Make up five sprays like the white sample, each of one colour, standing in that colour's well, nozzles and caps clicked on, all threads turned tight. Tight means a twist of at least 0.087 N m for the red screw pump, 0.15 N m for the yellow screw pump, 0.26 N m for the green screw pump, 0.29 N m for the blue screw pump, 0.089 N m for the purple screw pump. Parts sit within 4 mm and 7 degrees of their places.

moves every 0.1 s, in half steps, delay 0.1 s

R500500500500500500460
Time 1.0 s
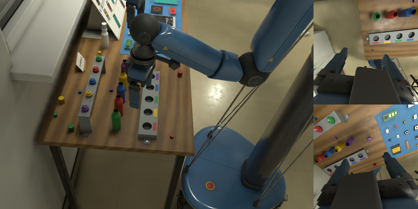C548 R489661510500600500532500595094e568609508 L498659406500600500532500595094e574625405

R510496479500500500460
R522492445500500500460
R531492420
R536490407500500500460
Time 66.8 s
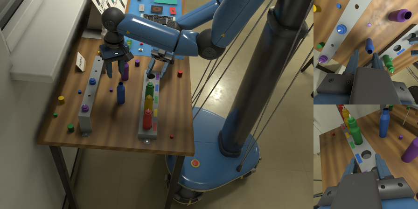C548 R511707481467550420407500538050e595635548 L473685456500600500588500548036e551633441

L444498501500414500500
L444500501500414502500
L446502500500414502500
L454504501500414500500
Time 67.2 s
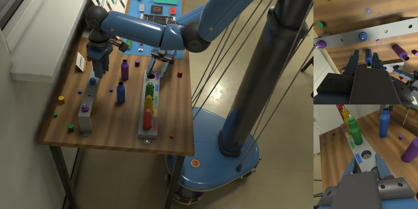C548 R511707481467550420407500538050e595635548 L459685457500600500532500595036e539628443

L460506501500414500500
L472508501500418502500
L484514500500428502500
L494530499500458500500
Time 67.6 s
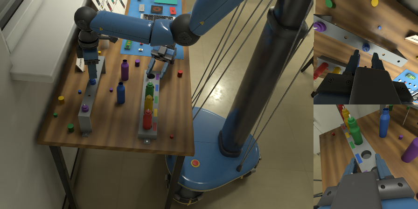C548 R511707481467550420407500538050e595635548 L451687457500600500470500595036e530623444

L498544500500484500500
L500548500
L500540500
L500522500
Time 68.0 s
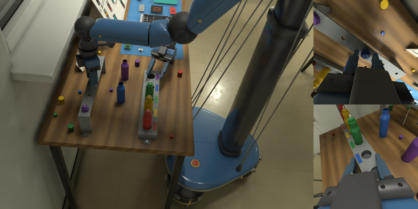C548 R511707481467550420407500538050e595635548 L451696457501600500457500591036e528622444

hold
hold
hold
hold
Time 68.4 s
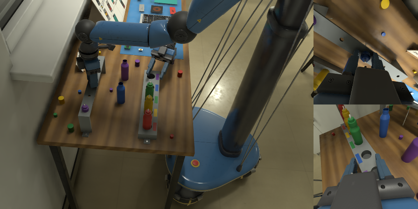C548 R511707481467550420407500538050e595635548 L451698457500600500458500591036e527621444

L500500500500500500464
hold
hold
hold
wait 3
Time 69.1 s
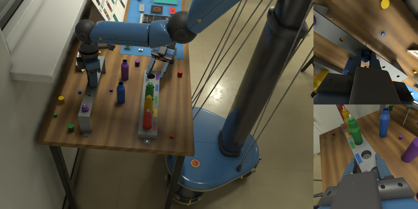C548 R511707481467550420407500538050e595635548 L451698457500600500458500591024e527621444

hold
L500480500
L500448500
L500420500
L502406500
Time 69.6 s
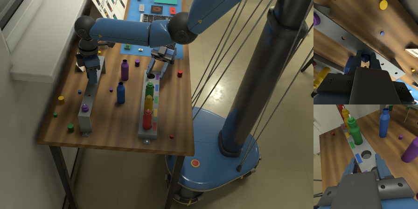C548 R511707481467550420407500538050e595635548 L450693457500600500458500591024e528622444

L502412500500488500500
L504432500500466500500
L512456501500446500500
L522476499502428502500
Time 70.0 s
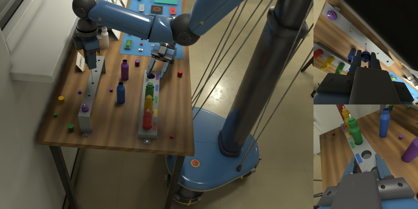C548 R511707481467550420407500538050e595635548 L451675457499600500447500585024e530623444

L528488499502420502500
L534492500502418502500
L536496500502418502500
L536498500502418500500
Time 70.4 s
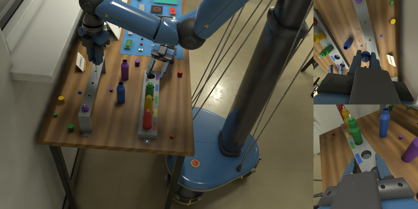C548 R511707481467550420407500538050e595635548 L457671457498600500409498542024e536626443

L534498500502418500500
L534498500502416500500
L536500500504416500500
L536500500504418502500
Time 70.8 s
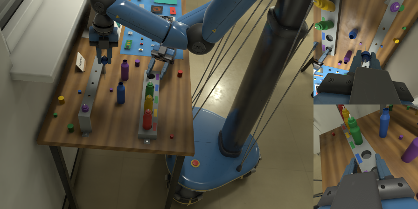C548 R511707481467550420407500538050e595635548 L465671457497600500402497480024e543630442

L538502500502418500500
L540506499502418496500
L538508498502426496500
L532506498500440496500
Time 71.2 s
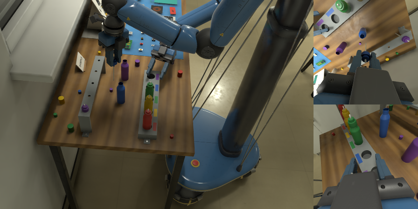C548 R511707481467550420407500538050e595635548 L473671456497600500433498426024e550632441

L522504499500460496500
L510502499
hold
L500500500500500498500
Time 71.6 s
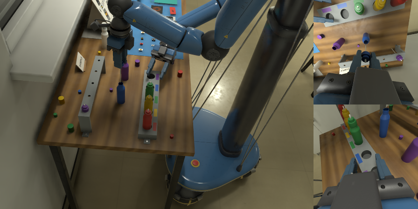C548 R511707481467550420407500538050e595635548 L478672456499600500459500409024e554633441

hold
hold
hold
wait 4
L500536500
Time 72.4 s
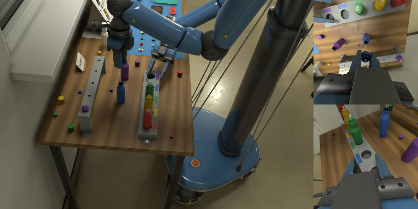C548 R511707481467550420407500538050e595635548 L478672456500600500459500409024e554633441

L498572500
L498588500500500502500
L500586498
L500566500
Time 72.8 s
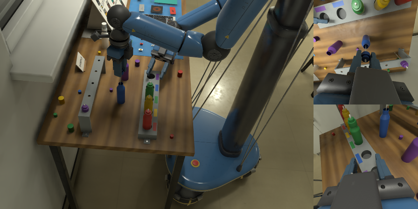C548 R511707481467550420407500538050e595635548 L478683456501600500459500409024e555634441

L500542500
L500530500
L502524500
L500514500
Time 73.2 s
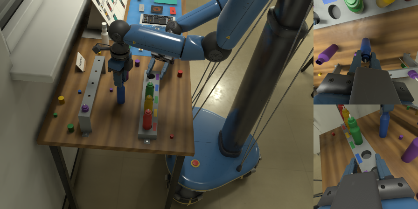C548 R511707481467550420407500538050e595635548 L478696456500600500459500409024e556634440

hold
hold
hold
L500508500500544500500
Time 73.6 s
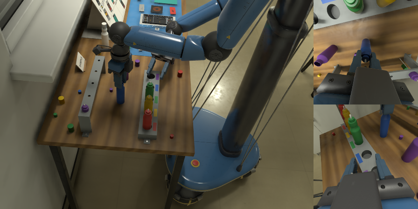C548 R511707481467550420407500538050e595635548 L478698456499600500459499409024e556634440

L500508500500586500500
L500508500500600500500
L500508500500602500500
L500508500500604500500
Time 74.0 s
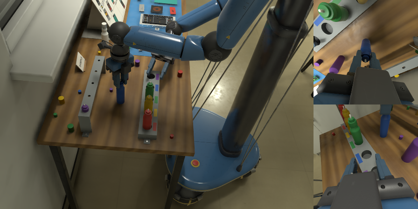C548 R511707481467550420407500538050e595635548 L478698456500600500426500433024e556634440

L500508500500604500500
L500508500500604500500
L500508500500604500500
L500508500502604500500
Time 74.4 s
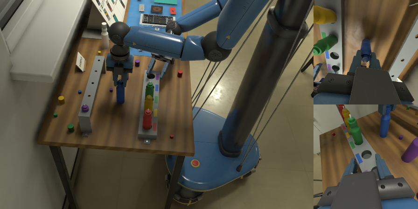C548 R511707481467550420407500538050e595635548 L478698456500600499401500514024e556634440

L500508500502602500500
L500508500500602500500
L500508500500604500500
L500508500500604500500
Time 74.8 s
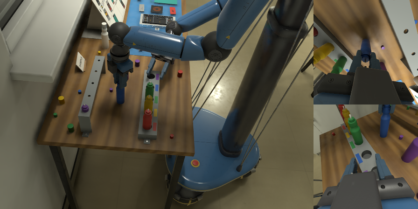C548 R511707481467550420407500538050e595635548 L478698456500600500439500579024e555634440

L500508500500604500500
L502508500500602500500
L502508500502602500500
L500508500500604500500
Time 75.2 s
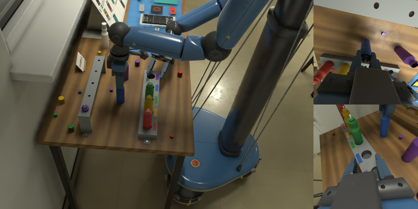C548 R511707481467550420407500538050e595635548 L478698456500600499512501599024e556634440

L500508500500604500500
L502508500500604500500
L502508500500604500500
L502508500500602500500
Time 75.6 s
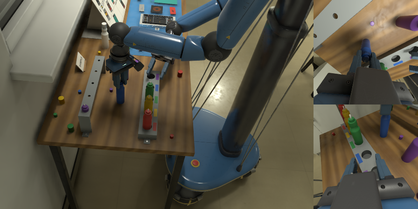C548 R511707481467550420407500538050e595635548 L478698456499600500579501562024e556634440

L500508500500602498500
L502508500500604498500
L502508500500604500500
L502508500500604500500
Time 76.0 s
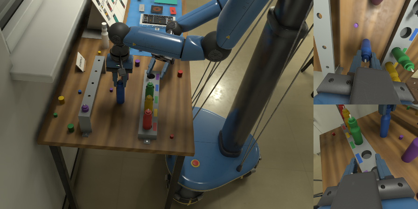C548 R511707481467550420407500538050e595635548 L477698456500600500599500489024e555634440

L502508500500602500500
L502508500500602500500
L502508500500604500500
L502508500500604498500
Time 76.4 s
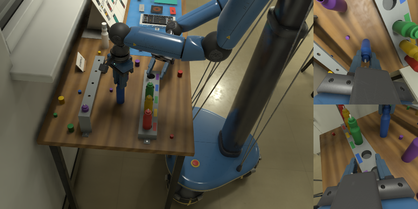C548 R511707481467550420407500538050e595635548 L478698456499600500563501422024e556634440

L502508500500596498500
L502508500500560500500
L502508500500522500500
hold
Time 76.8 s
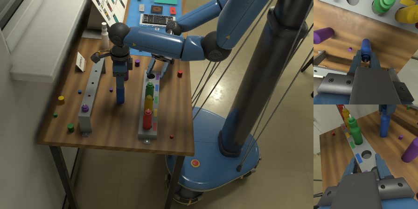C548 R511707481467550420407500538050e595635548 L477698456499600500504500400024e556634440

hold
L502488500500480500500
L504472502500456500500
L506468503500434500500
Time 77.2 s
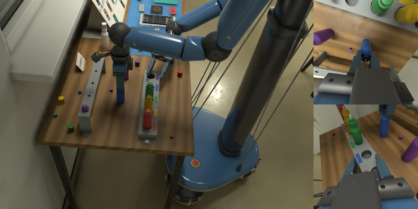C548 R511707481467550420407500538050e595635548 L478697456499600500508500400024e556634440

L513476507500420498500
L517482510502412500500
L519484512502410500500
L521486512500412498500
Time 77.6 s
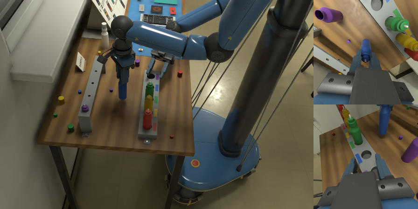C548 R511707481467550420407500538050e595635548 L480692457499600500562501421024e559635440

L522490514500412498500
L522492514500410500500
L524490513500410500500
L526490513500410500500
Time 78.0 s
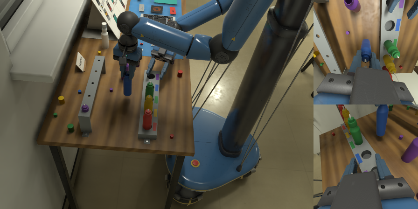C548 R511707481467550420407500538050e595635548 L484690460500600500595500470024e562635440

L526492515502410500500
L524492515502412500500
L524492513500412500500
L524492513500410498500
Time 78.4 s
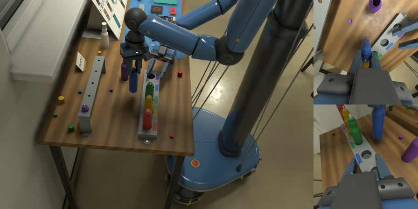C548 R511707481467550420407500538050e595635548 L491687463499600500589501545024e567636439

L524494513502410498500
L524494513502410500500
L524494513500412500500
L526496515500410500500
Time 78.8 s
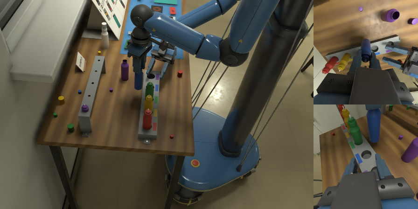C548 R511707481467550420407500538050e595635548 L495686466500600500549500587024e570636438

L526498515500410500500
L524500513502410500500
L524504513502410500500
L526508515500412500500
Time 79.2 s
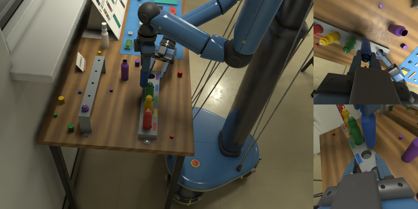C548 R511707481467550420407500538050e595635548 L501685469499600500482500598024e574636437

L524510515500414500500
L519510512502428500500
L515510508502448500500
L506506503500472500500
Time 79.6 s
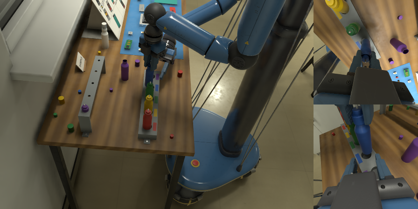C548 R511707481467550420407500538050e595635548 L506687472500600500422500563024e577636436

L502502500
hold
hold
R494502485 L500512500
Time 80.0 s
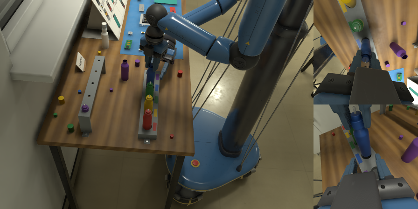C548 R511707481467550420407500538050e595635548 L507688473500600500415500553024e578636435

R488502467 L500524502
R485502461 L500530502
R486504463 L500530500
R486504465 L500530500
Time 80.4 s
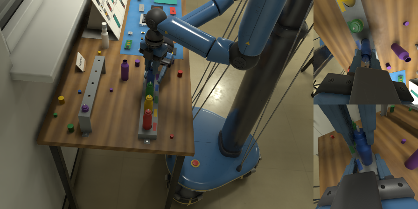C548 R508708474467550420407500538050e591636548 L507693473500600500415500553024e578636435

R489502471 L500526500
R494500485 L500514500
hold
R500500500
